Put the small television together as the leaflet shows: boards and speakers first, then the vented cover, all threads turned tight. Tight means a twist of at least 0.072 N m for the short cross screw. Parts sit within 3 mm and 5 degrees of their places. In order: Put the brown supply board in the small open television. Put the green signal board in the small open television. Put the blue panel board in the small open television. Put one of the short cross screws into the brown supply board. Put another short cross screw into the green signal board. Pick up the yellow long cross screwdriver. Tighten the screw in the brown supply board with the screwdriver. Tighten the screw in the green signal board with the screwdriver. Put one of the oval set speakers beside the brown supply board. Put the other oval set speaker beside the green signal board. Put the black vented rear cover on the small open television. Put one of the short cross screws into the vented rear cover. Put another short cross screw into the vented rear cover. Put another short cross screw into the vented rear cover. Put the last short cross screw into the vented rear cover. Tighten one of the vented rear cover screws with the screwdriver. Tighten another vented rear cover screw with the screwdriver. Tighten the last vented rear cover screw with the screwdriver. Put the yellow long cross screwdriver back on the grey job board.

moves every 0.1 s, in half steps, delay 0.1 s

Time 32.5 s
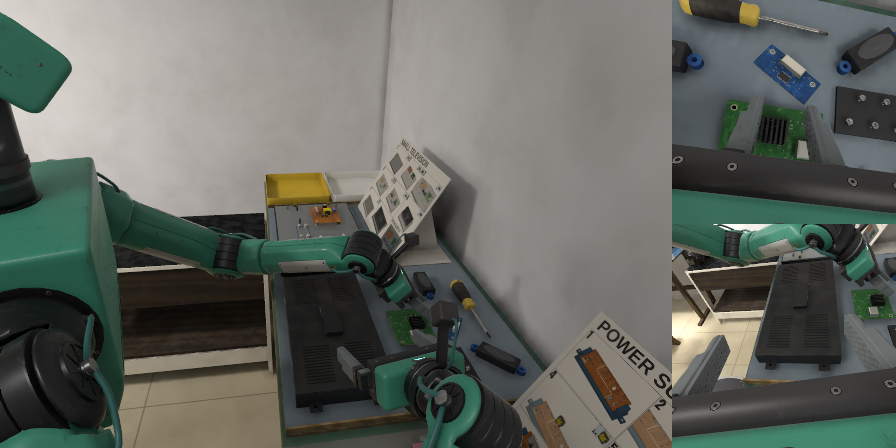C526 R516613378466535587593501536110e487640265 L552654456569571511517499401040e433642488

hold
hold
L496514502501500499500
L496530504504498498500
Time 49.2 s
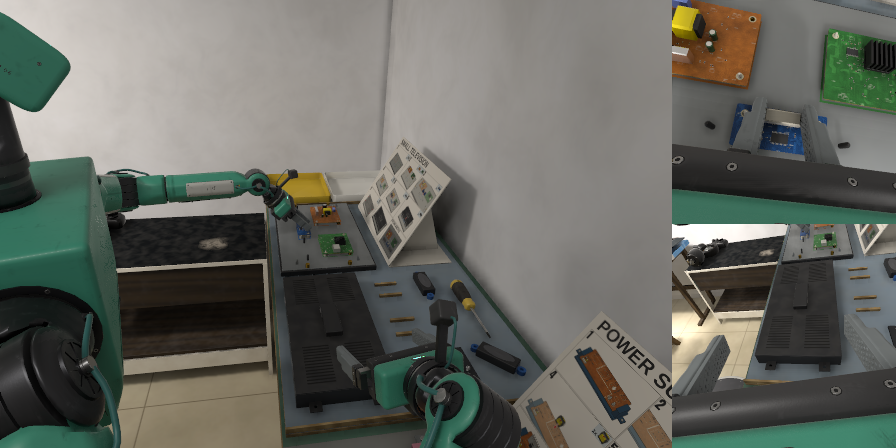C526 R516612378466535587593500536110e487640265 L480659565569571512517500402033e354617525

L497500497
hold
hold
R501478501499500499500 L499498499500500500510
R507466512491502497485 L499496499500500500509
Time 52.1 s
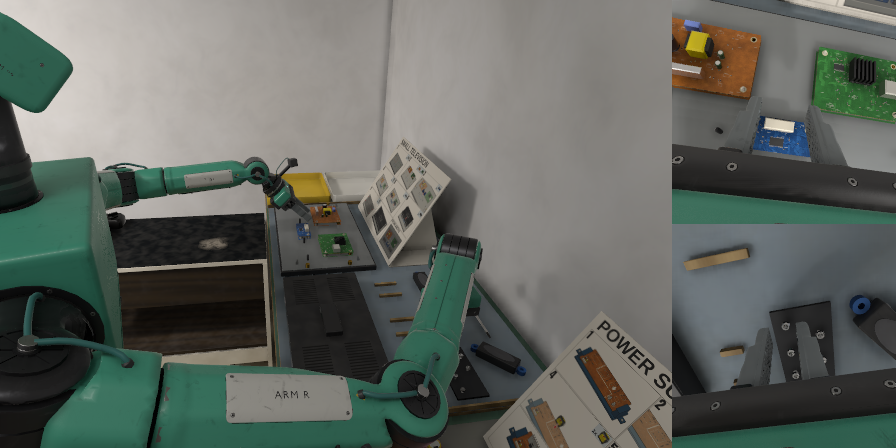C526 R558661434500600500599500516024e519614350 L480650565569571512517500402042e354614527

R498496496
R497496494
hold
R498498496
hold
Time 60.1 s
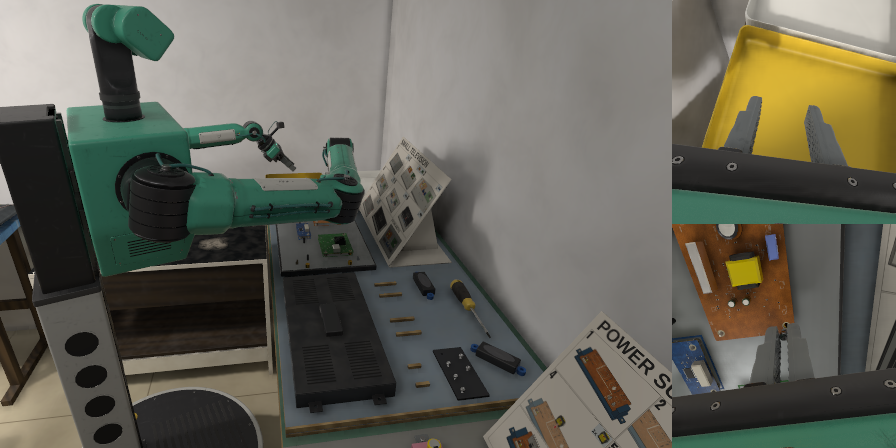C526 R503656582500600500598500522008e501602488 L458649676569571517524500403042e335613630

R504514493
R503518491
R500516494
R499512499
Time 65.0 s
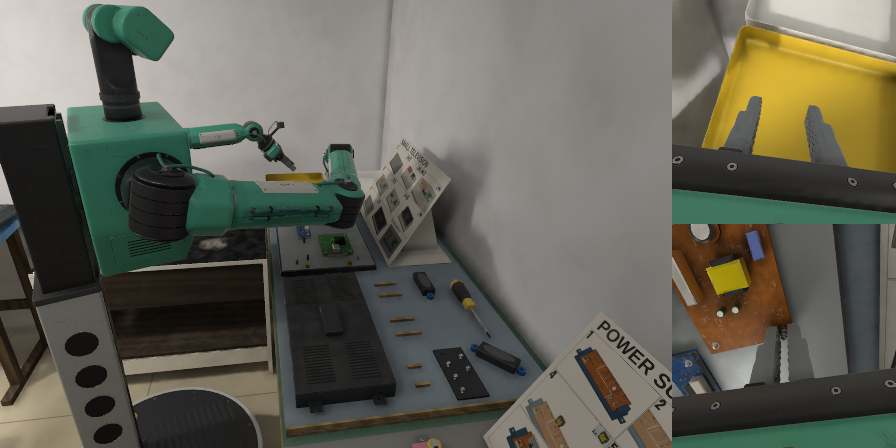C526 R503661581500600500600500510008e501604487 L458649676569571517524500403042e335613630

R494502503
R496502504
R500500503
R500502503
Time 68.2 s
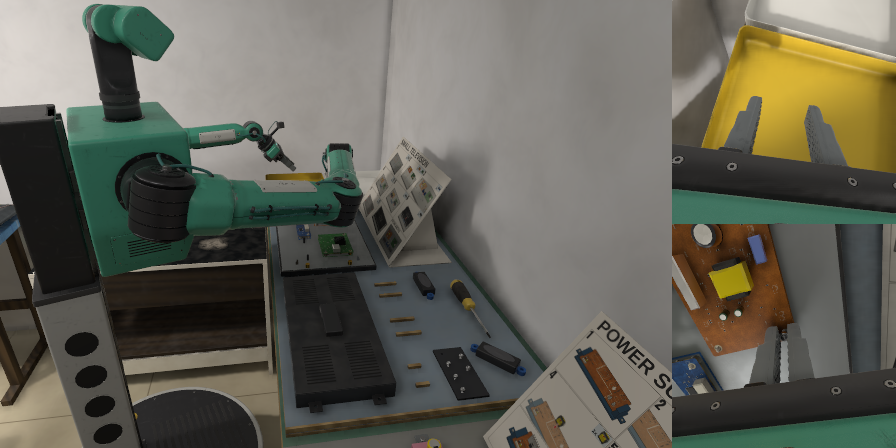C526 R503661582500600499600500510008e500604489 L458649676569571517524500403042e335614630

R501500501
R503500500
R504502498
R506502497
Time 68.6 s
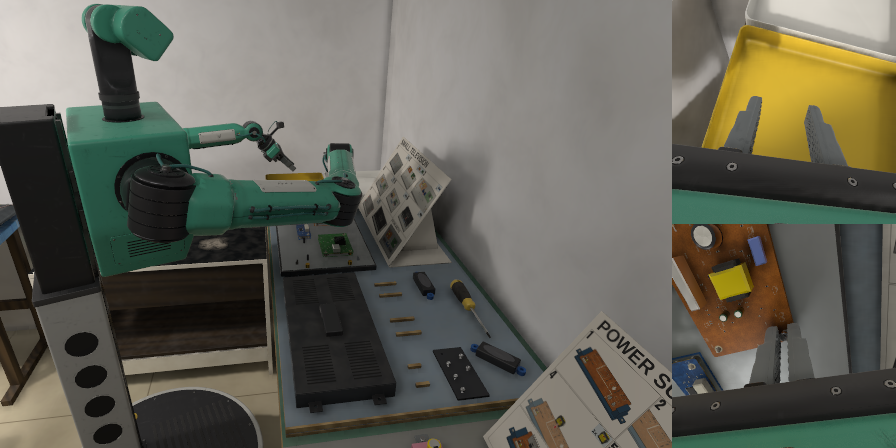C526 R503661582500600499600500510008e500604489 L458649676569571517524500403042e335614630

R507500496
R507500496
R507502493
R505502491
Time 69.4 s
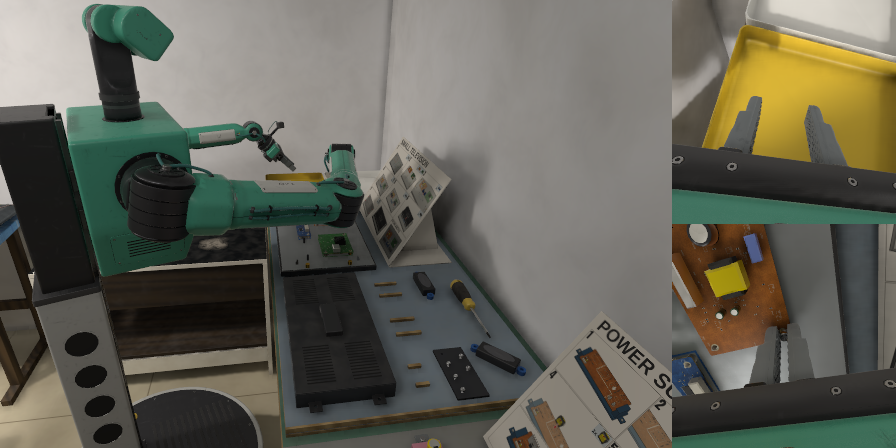C526 R504661581500600500600500510008e501604488 L458649676569571517524500403042e335614630

R498502493
R497502494
R496502496
R494500497
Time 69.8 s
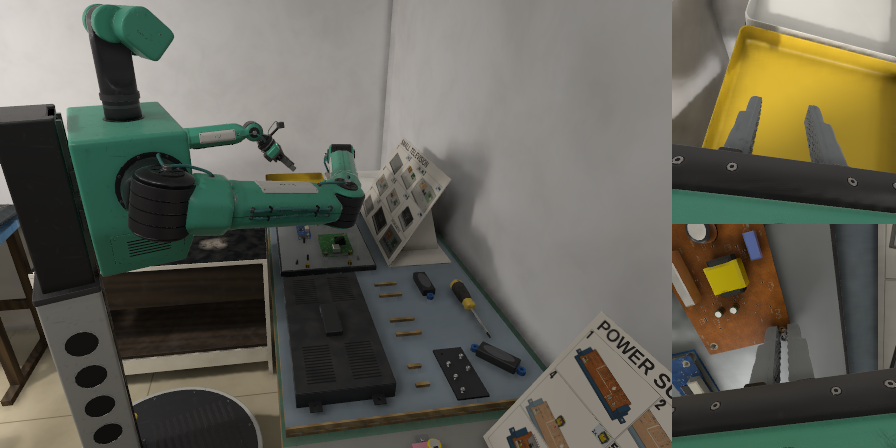C526 R504661581500600500600500510008e502604487 L458649676569571517524500403042e335614630

R491502497
R493502499
R496500502
R497502503500502500500
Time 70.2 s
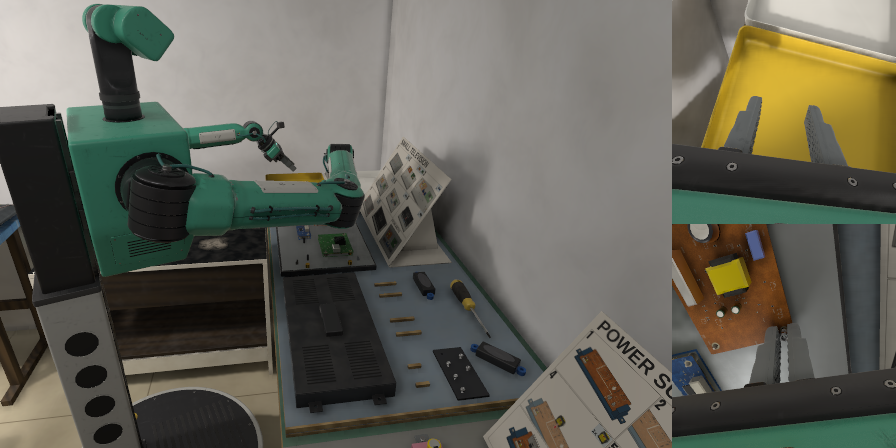C526 R503661581500600500600500510008e501604488 L458649676569571517523500403042e335613630

R497502500500504500500
R499500499
R501500499501496501500
R500502497501492501500
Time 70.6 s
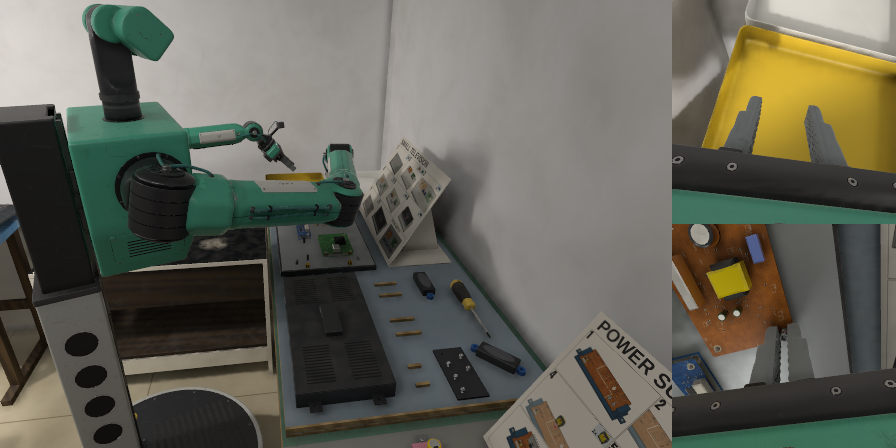C526 R503661581500600499600500508008e501604488 L458649676569571517524500403042e335614630

hold
R501500496500504500500
R501500496500508500500
R501502496
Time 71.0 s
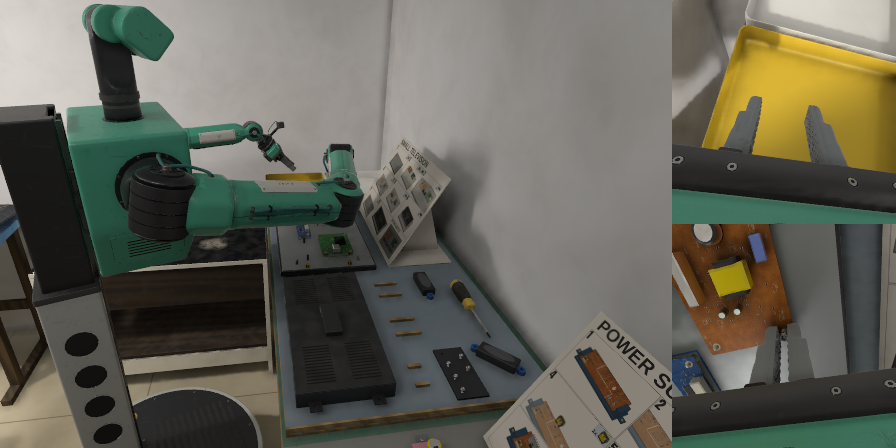C526 R503661581500600500599500510008e501604488 L458649676569571517524500403042e335614630

R500502494500498500500
R500502494500494500500
hold
hold
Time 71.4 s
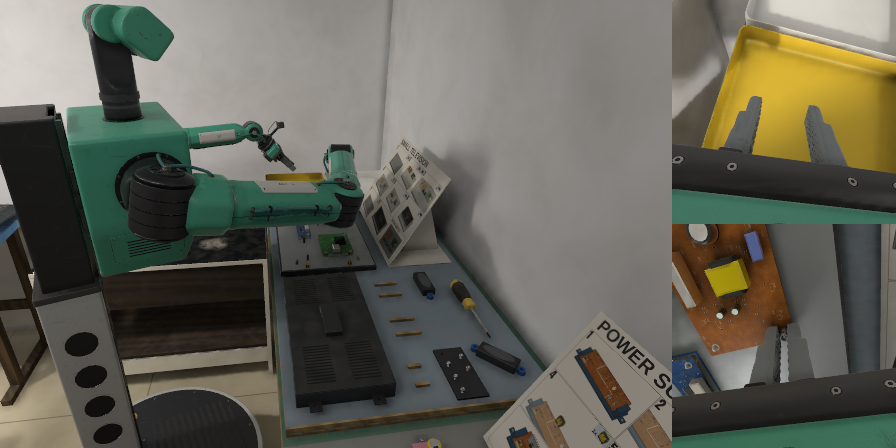C526 R504662581500600500599500510008e501605488 L458649676569571517524500403042e335614630

hold
R500500497
R500502497
R500504497499500499500
R500502497
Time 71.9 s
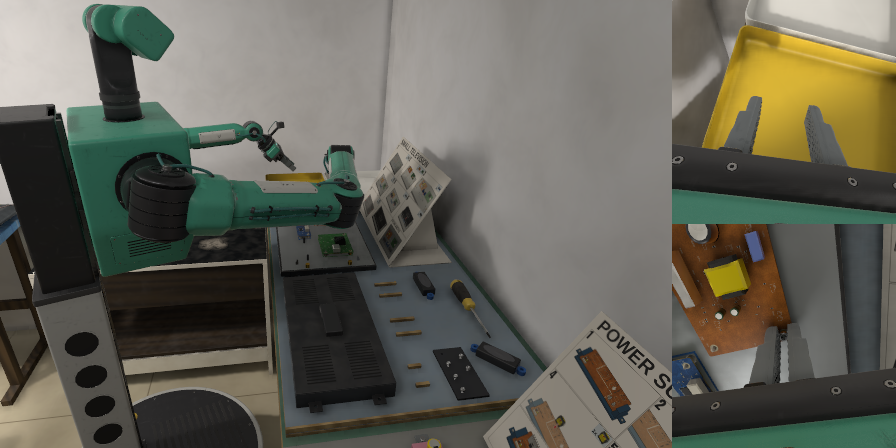C526 R504662581500600500599500511008e501605488 L458649676569571517524500403042e335613630

R500502497
R500504497499500501500
R498506496
hold
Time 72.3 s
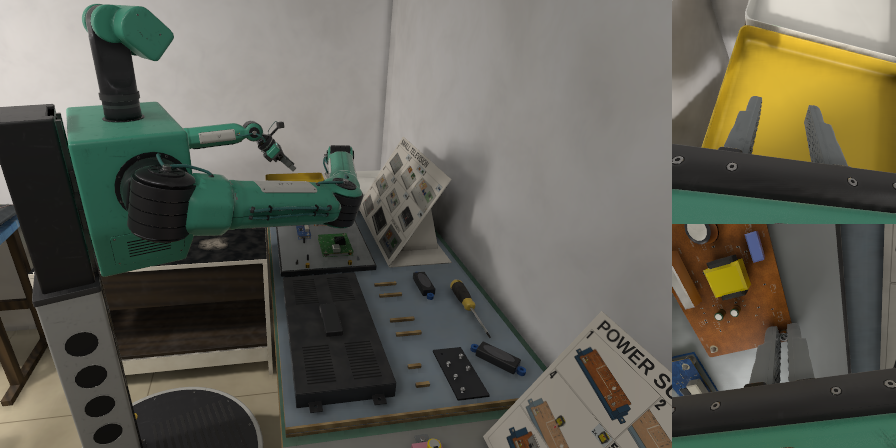C526 R504662581500600499599500511008e501605488 L458649676569571517524500403042e335613630

hold
R500504494499500501500
hold
R500502494497500500500
R500498497500500500500
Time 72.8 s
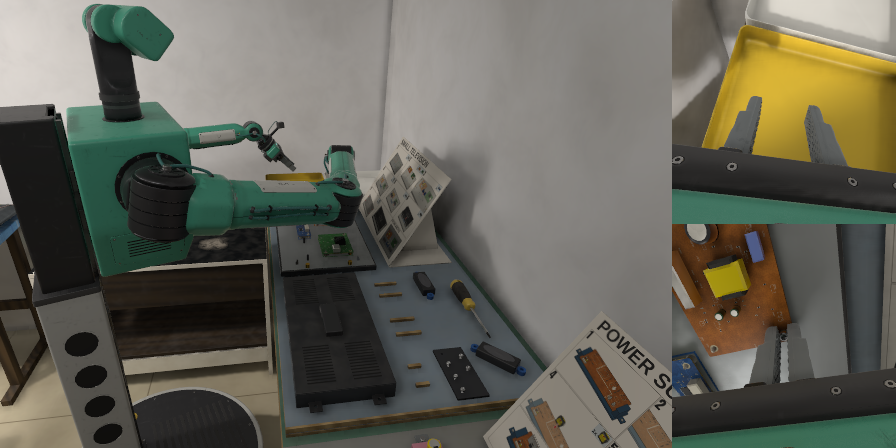C526 R504662581499600498599501511008e500605489 L458650676569571517524500403042e335614630

hold
hold
hold
hold
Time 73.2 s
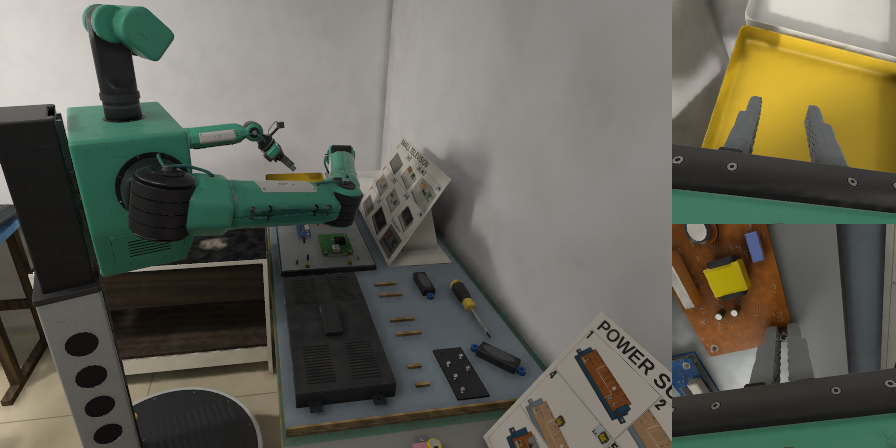C526 R504662581499600498599501511008e500604489 L458649676569571517524500403042e335614630

R500498497500500500510
hold
hold
hold
R497494497
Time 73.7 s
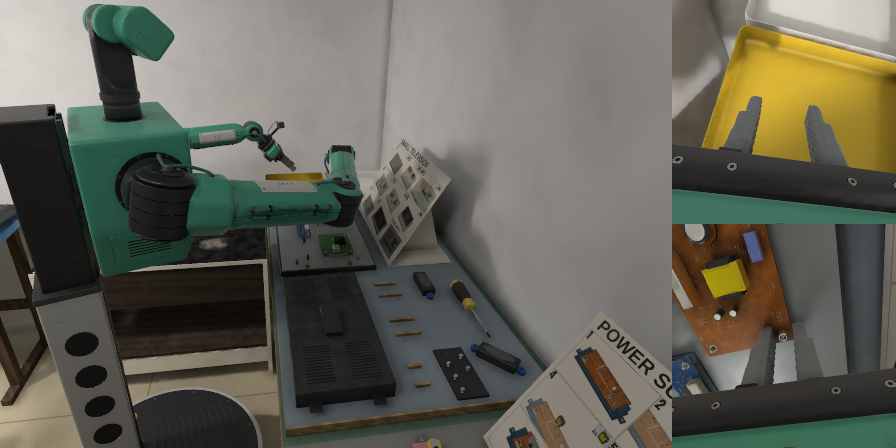C526 R504662581499600498599501511018e500604489 L458649676569571517524500403042e335613630

R497480497
R498464496
R501450496
R504446487
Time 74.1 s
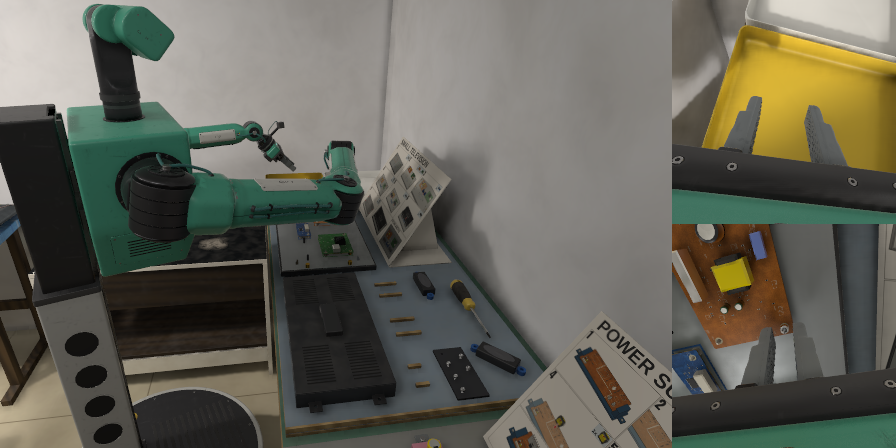C526 R504658581499600498599501511018e501603489 L458649676569571517524500403042e335613630

R517454453
R534470417
R549486389501498499500
R551494381
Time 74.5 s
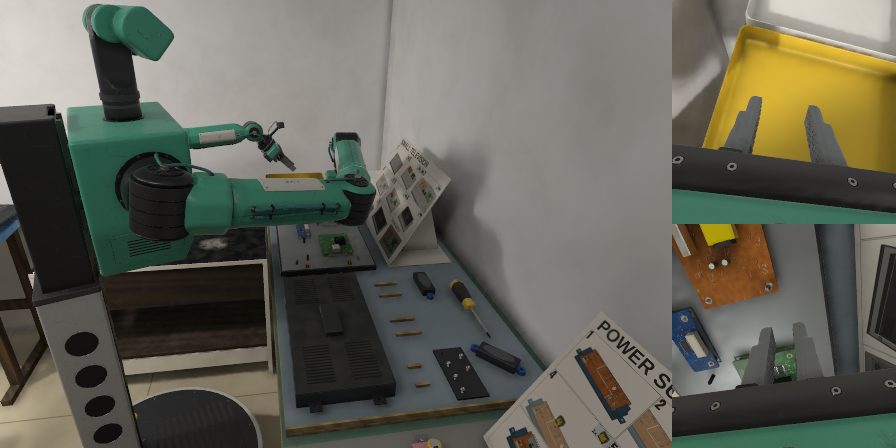C526 R508650570500600499599501511018e507599480 L458650676569571517523500403042e335613630

R550498377
R550500377
R551500378499498501500
R553500377
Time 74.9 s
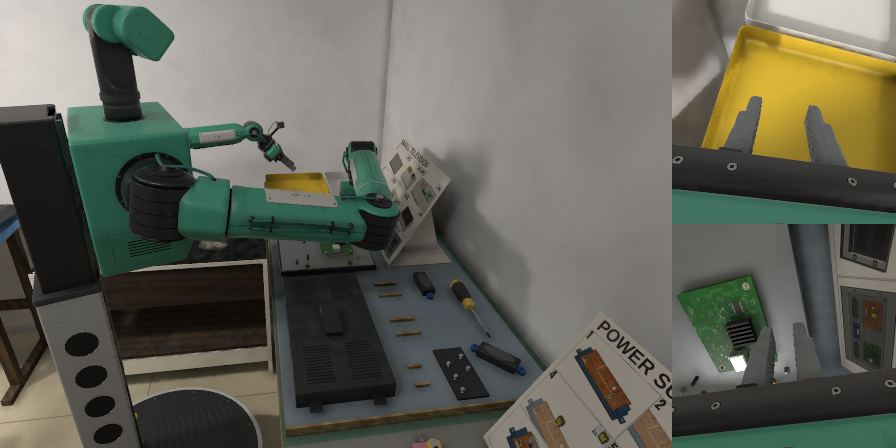C526 R519649545500600499599500512018e518600456 L458649676569571517524500403042e335613630

R553500377
R553500377500498500500
R551500378
R550500380
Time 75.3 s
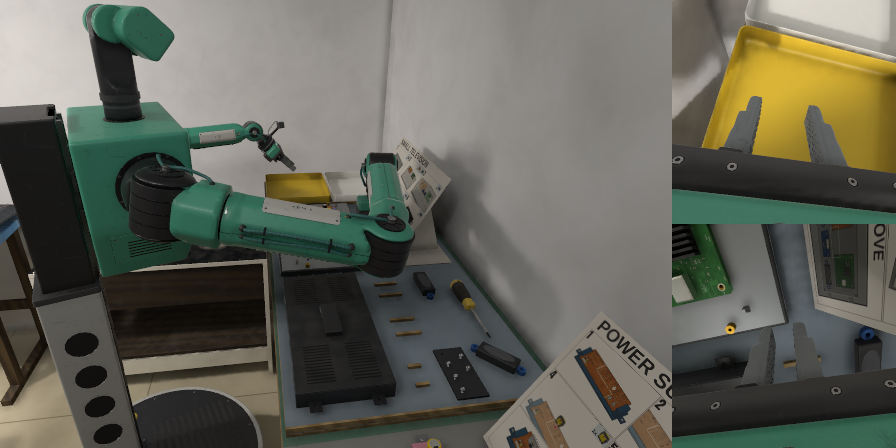C526 R530649520500600499599500513018e521600431 L458649676569571517523500403042e335613630

R550498380500498500500
R551498378500498500503
R551498378
R551500378
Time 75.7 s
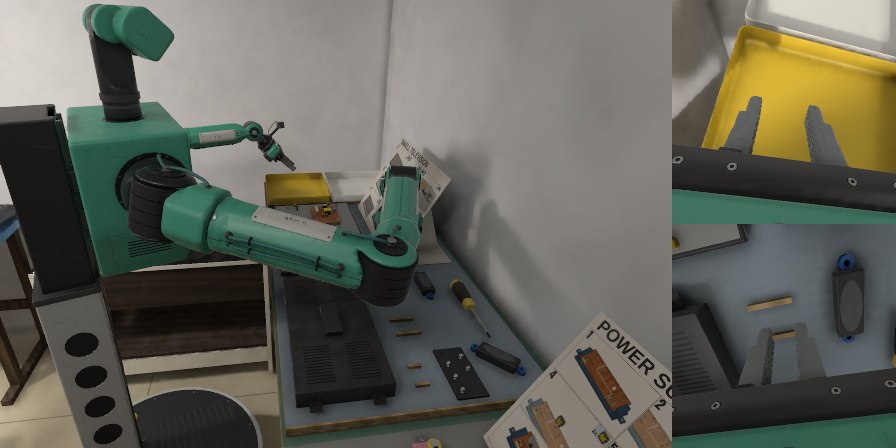C526 R541649495500600500599500514021e519599408 L458649676569571517524500403042e335614630

R551500378500498500500
R551500378
R551498378
R550498380500498500500
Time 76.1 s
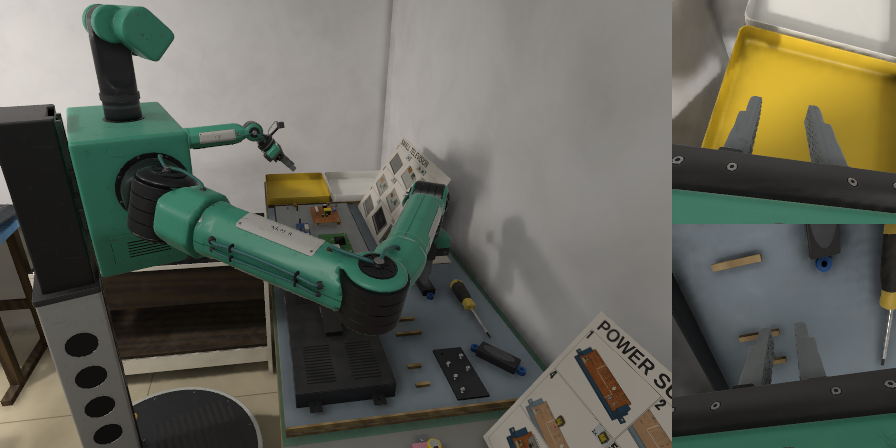C526 R551649470500600500599500515021e512596388 L458649676569571517524500403042e335614630

R551498381
R551500381
R550500382
R546508390499498499500
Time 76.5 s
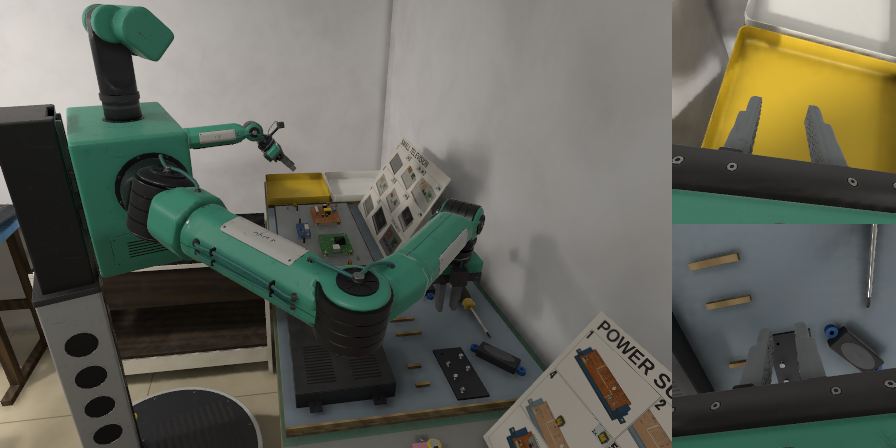C526 R562650445500600501599500516021e505594374 L458649676569571517524500403042e335614630

R533532418
R517554456
R506554481
R501538496
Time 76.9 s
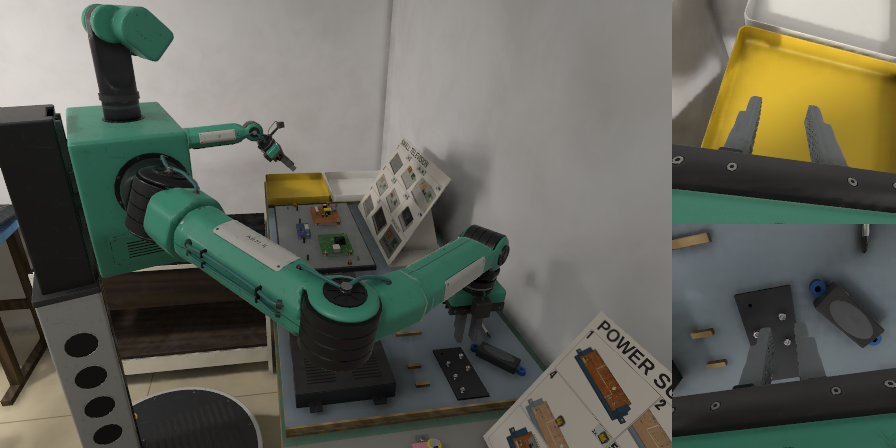C526 R568657431500600500599500517021e500594368 L458649676569571517524500403042e335614630

R497518500
hold
hold
hold
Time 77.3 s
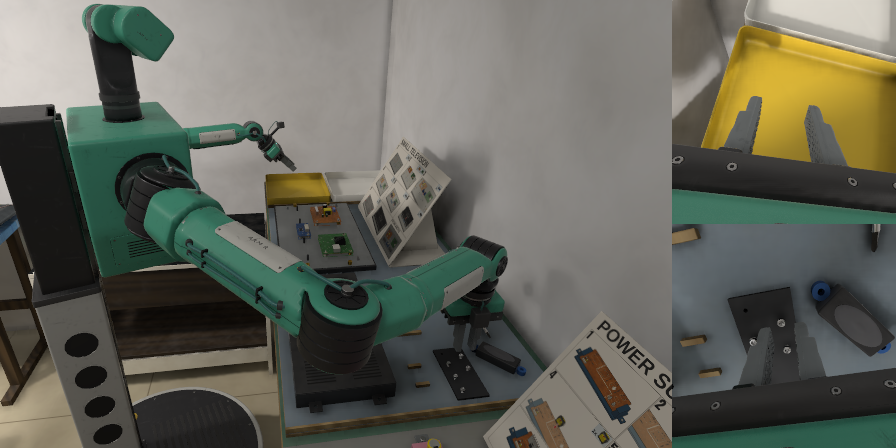C526 R568661430500600500599500517021e500595368 L458649676569571517524500403042e335614630

hold
hold
R499498501
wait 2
R499500499
R497514500
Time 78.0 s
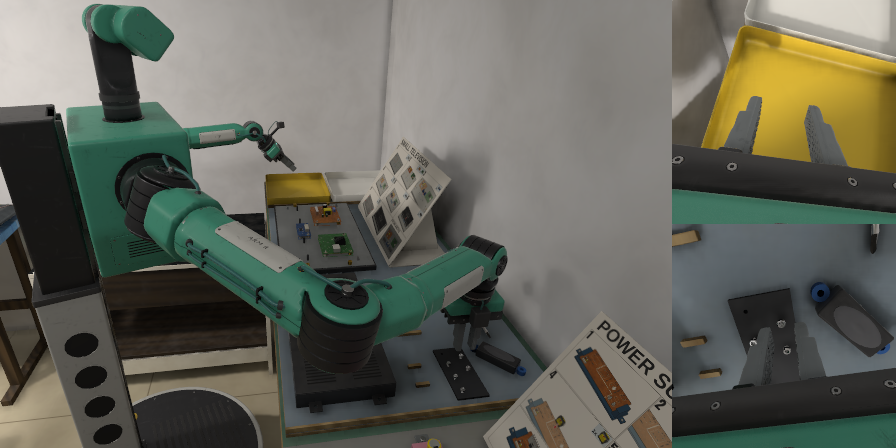C526 R568661431500600500599500517021e500595368 L458649676569571517524500403042e335614630

R494528500
R494530500
R497524497
R499514499
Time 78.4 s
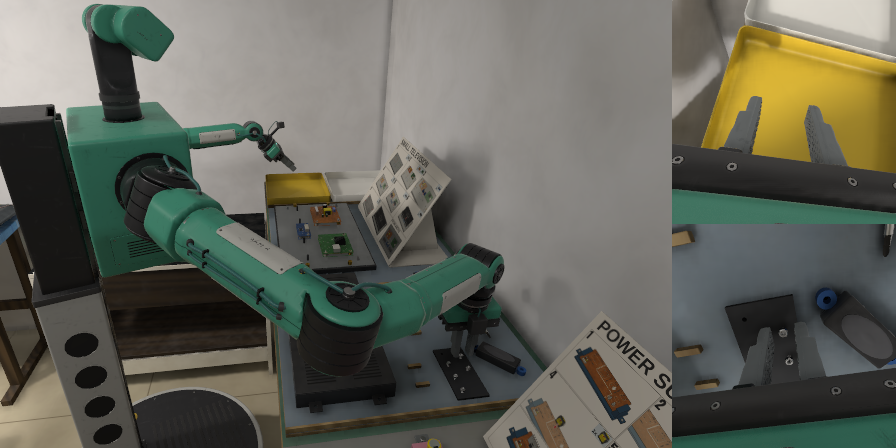C526 R568666431500600500599500517021e500597369 L458649676569571517524500403042e335614630

R499504499
hold
R499498499500500500479
hold
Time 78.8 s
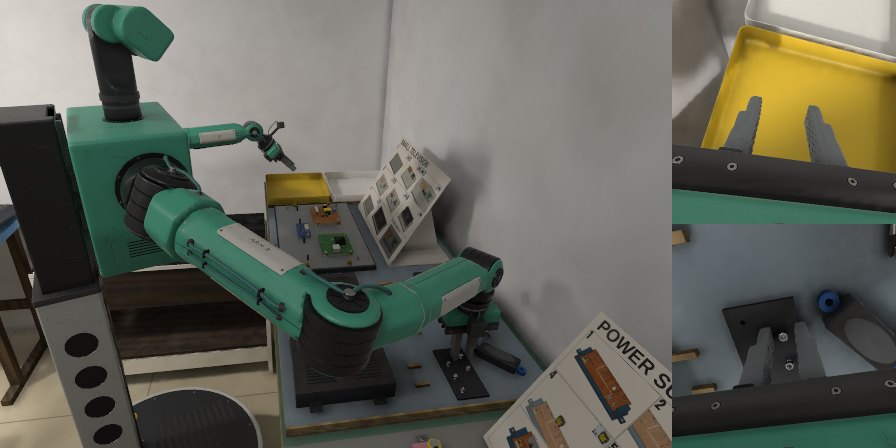C526 R568668431500600500599500517018e500597369 L458649676569571517524500403042e335614630

hold
hold
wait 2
R499474499
R497448500
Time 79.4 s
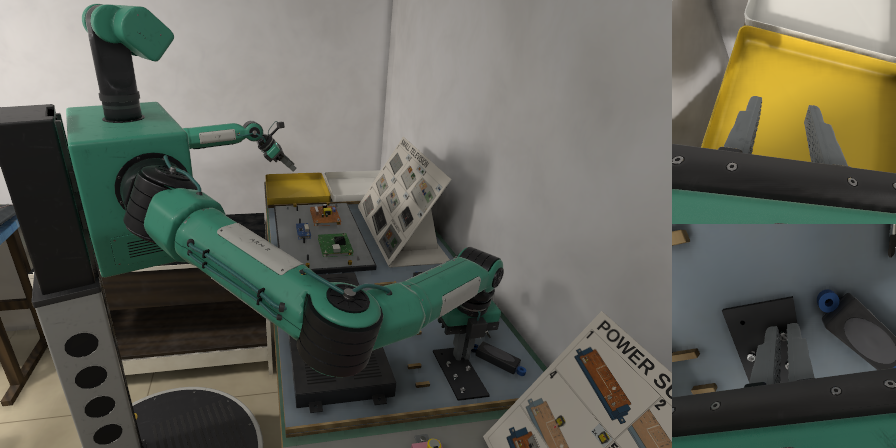C526 R568667431500600500599500517008e500597369 L458649676569571517524500403042e335614630

R492418509
R482408525e506476503
R465428558e516484518
R448462591501498501500e524496530
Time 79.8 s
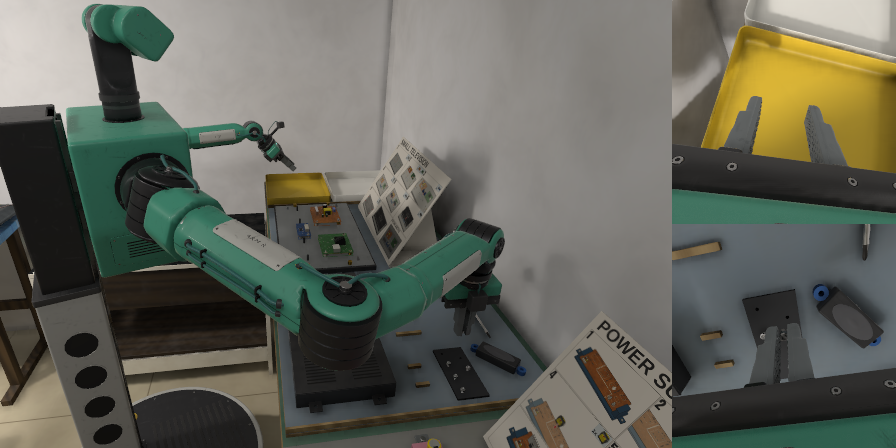C526 R566651434501600500599499517008e500593368 L458649676569571517524500403042e335614630

R439488610
R437496611
R434498611500498500500
R434498611
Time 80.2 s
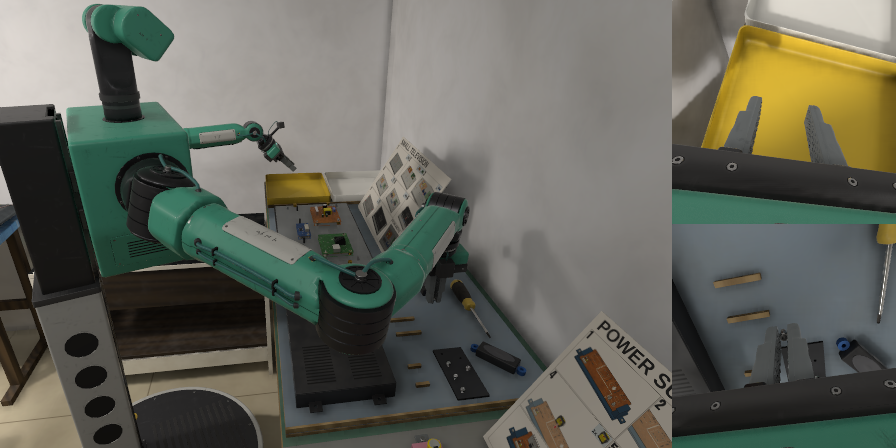C526 R554648457500600500598500518008e506594375 L458649676568571517524500403042e335614630

R434498611
R437498611501498501500
R437500611e534514584
R436500610e533510591
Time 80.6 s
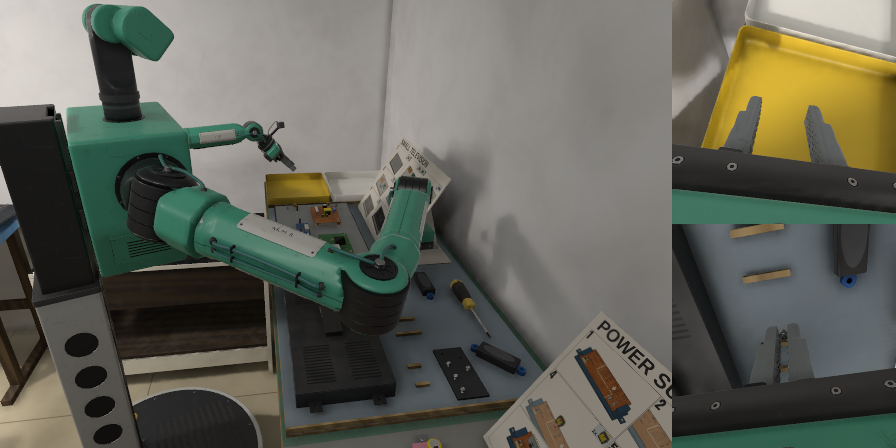C526 R541648481500600500598500519008e513598389 L458649676569571517524500403042e335614630

R436498610500498500500
R436498610
R436498610
R436498610501498499500
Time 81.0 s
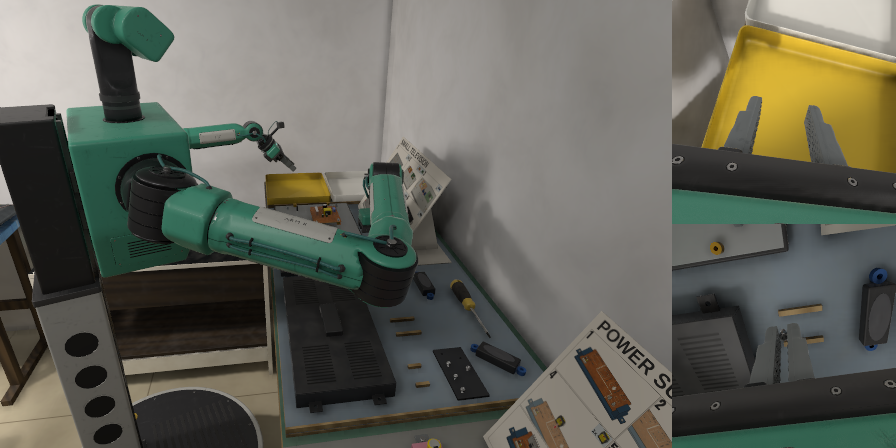C526 R527648504500600500598500520008e519600409 L458649676569571517524500403042e335614630

R438498607
R440502602501498501500
R450516582501498501500
R466530556
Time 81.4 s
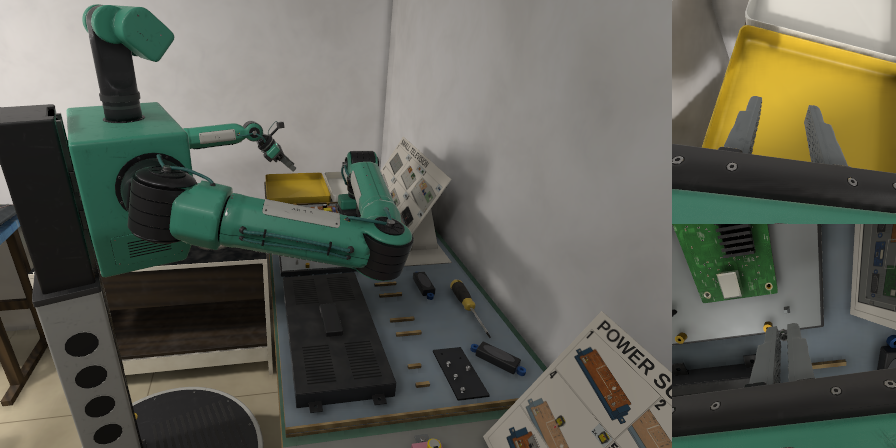C526 R515649526500600500598500522008e521602432 L458650676569571517524500403042e335614630

R484536526
R493534507
R500520497
R500506497
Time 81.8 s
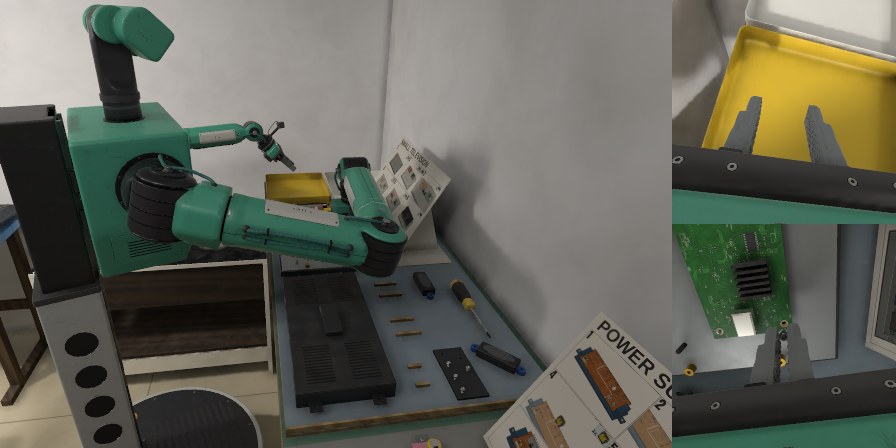C526 R512656532500600500598500522008e519606440 L458649676569571517524500403042e335614630

hold
hold
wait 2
R500498494
hold
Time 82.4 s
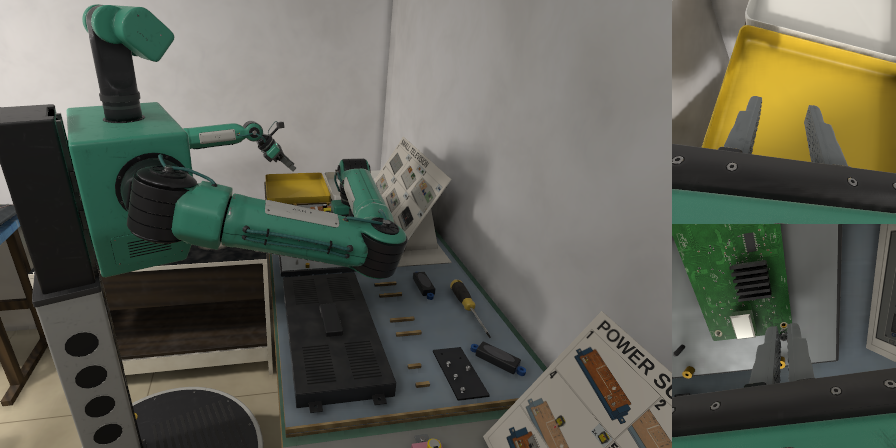C526 R512657532500600500598500522008e519606440 L458649676569571517524500403042e335614630

hold
hold
R500504497
R498512496
R498516496
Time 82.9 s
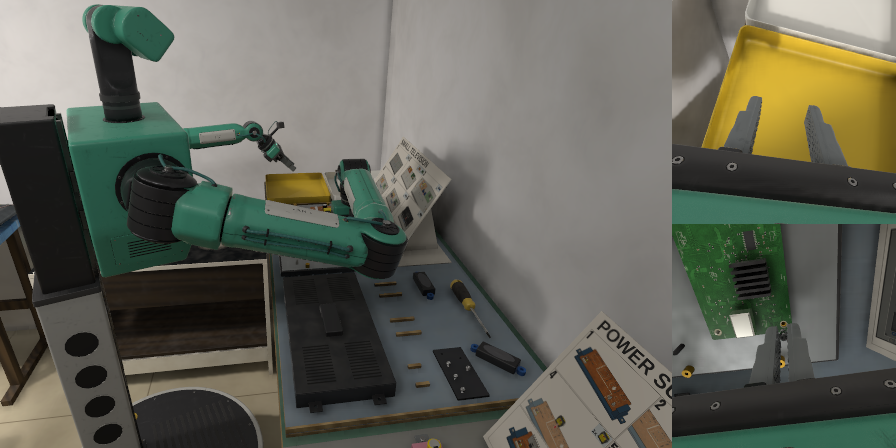C526 R512657532500600500598500522008e519606439 L458649676569571517524500403042e335614630

R498516496
R500514497
R501510499
R500506500
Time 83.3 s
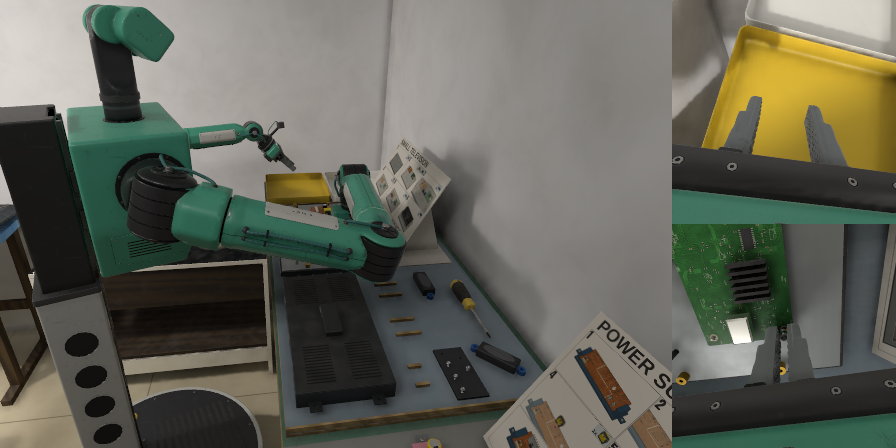C526 R512661531500600500598500522008e519608439 L458649676569571517524500403042e335614630

R499506499
hold
R497506497
R497506494
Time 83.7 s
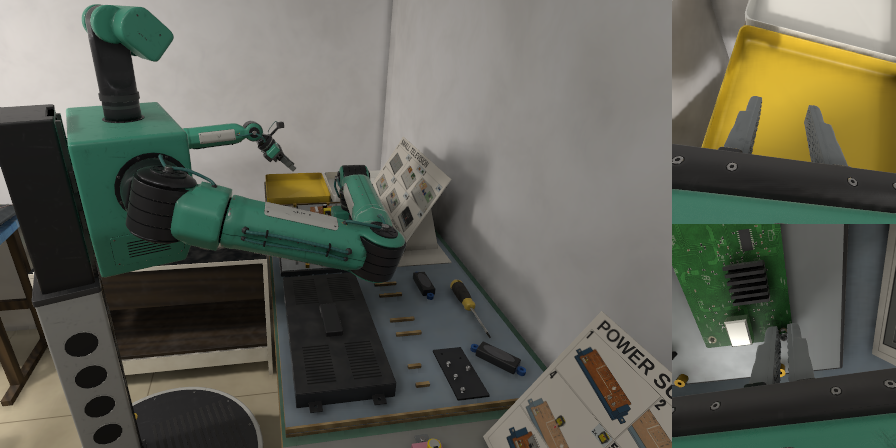C526 R512661532500600500598500522008e519608439 L458649676569571517524500403042e335614630

R498504493
R500504494
R501506496
R503506497500502500500
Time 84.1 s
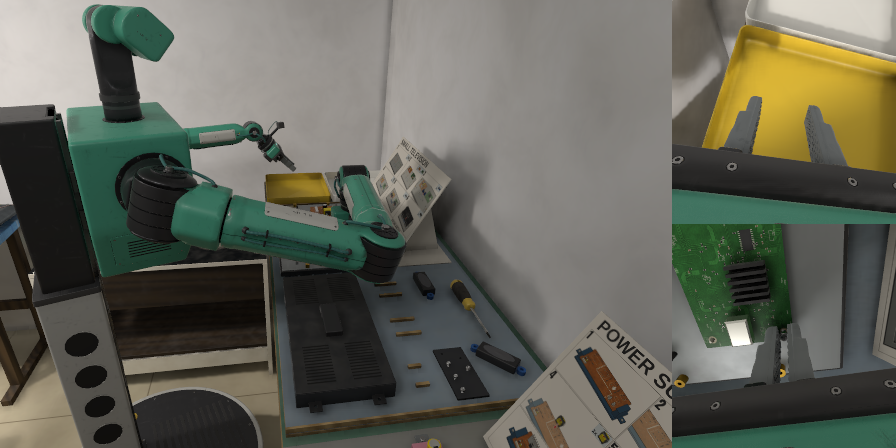C526 R512661532500600501598500522008e519608439 L458650676569571517524500403042e335614630

R501506499500506500500
R500504500500508500500
R496504499499508499500
R496500496500508500500
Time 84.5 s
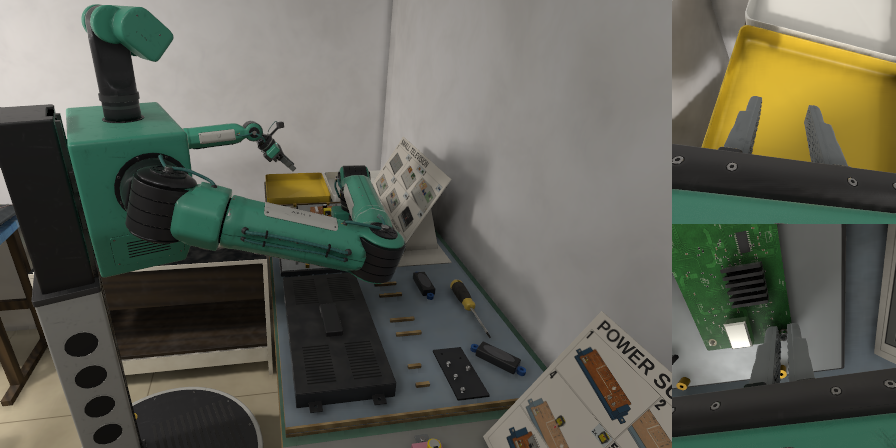C526 R512662532500600500598500519008e519609439 L458649676569571517524500403042e335614630

R496500493500508500500
R498502493500508500500
R500504494500508500500
R500502497500508500500
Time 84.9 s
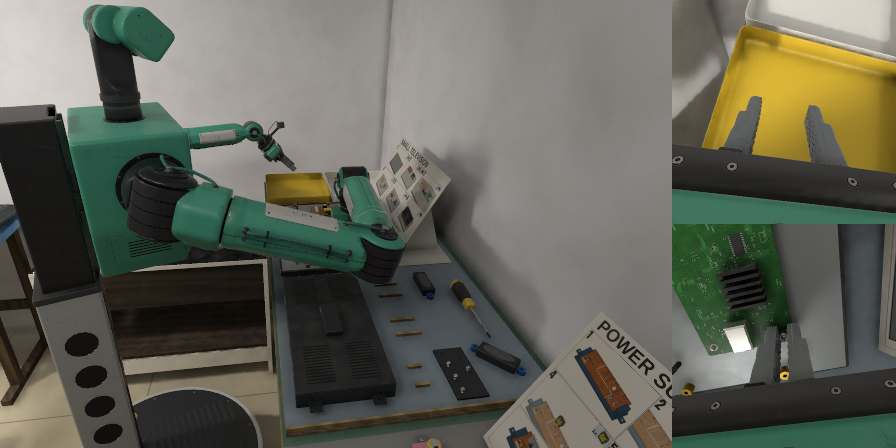C526 R512662532500600500599500513008e519609439 L458650676569571517524500403042e335614630

hold
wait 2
R500498497500500500510
hold
hold
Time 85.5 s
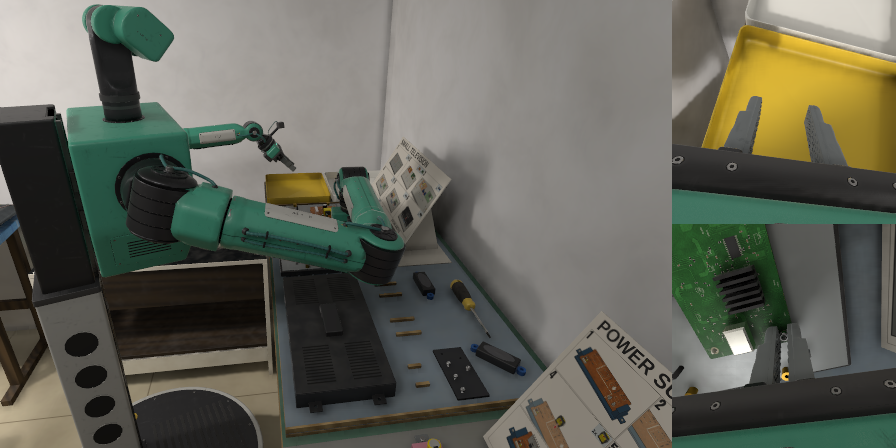C526 R512662532500600500600500509008e518609439 L458650676569571517524500403042e335614630

hold
hold
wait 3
R499490499
R498476496
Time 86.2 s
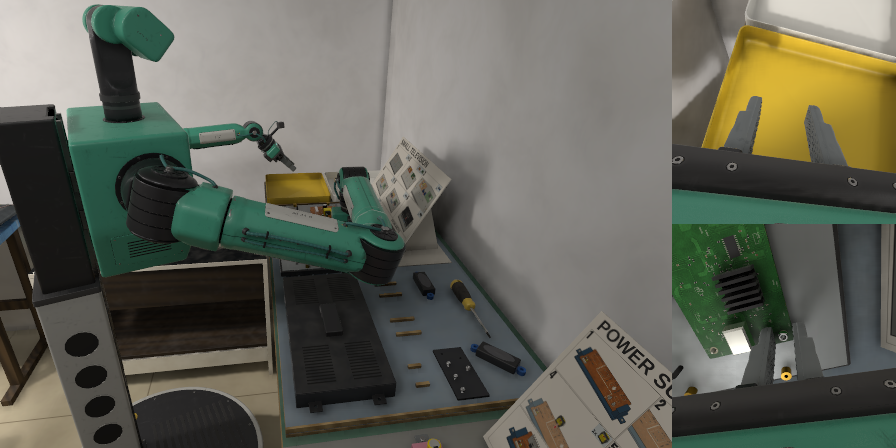C526 R512662532500600500600500509018e519609439 L458649676569571517524500403042e335614630

R498462496
R500450494
R518450484504500501503
R548462463514498502500
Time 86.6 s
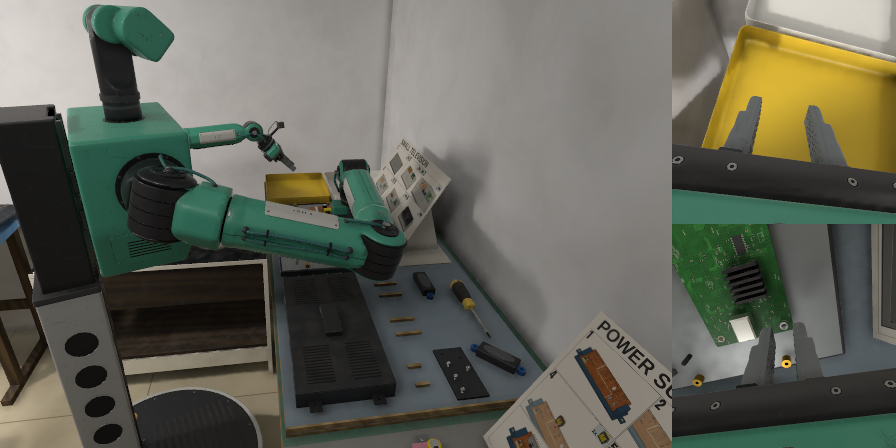C526 R512655531501600500600499509018e519606439 L458649676569571517524500403042e335614630

R576478442524498503500
R590490428528498505500
R594496426528498505505
R595498428530498503500
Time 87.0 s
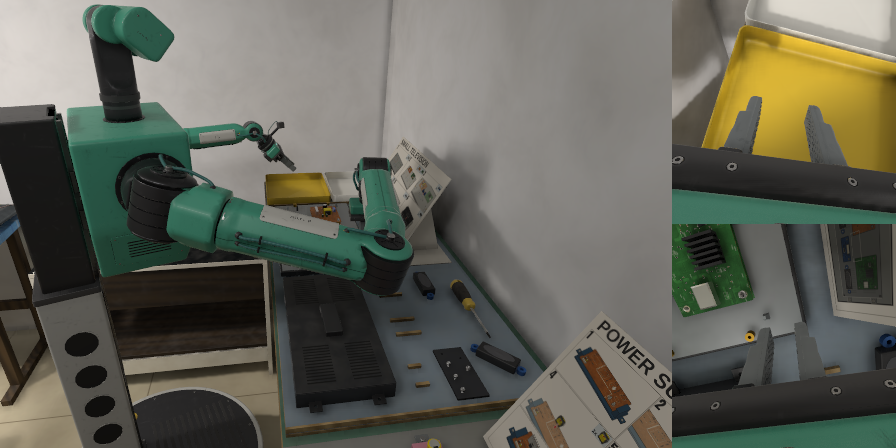C526 R525650521498599515599501511021e520605421 L458649676569571517523500403042e335614630

R595498428530498503500
R595496428530498503500
R597496426530498503505
R595498425530498503500
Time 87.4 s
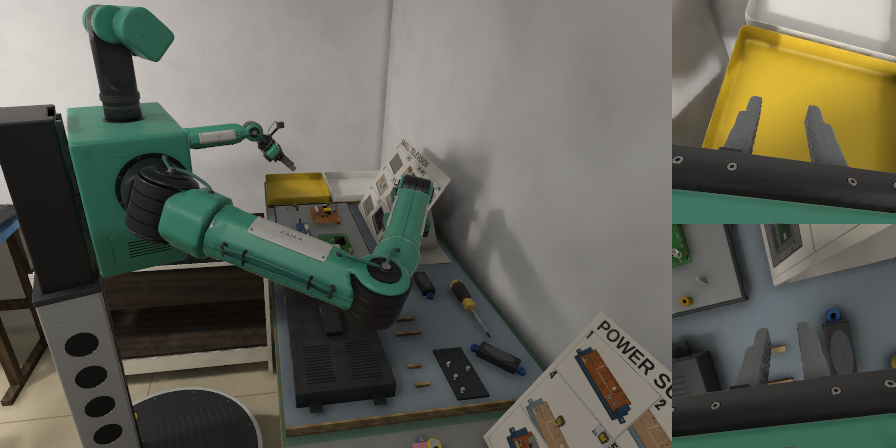C526 R545650507495593535599501513026e515607401 L458649676569571517524500403042e335614630

R595496425530498503503
R594496426530498503500
R594496426530498503503
R592496428530498503500
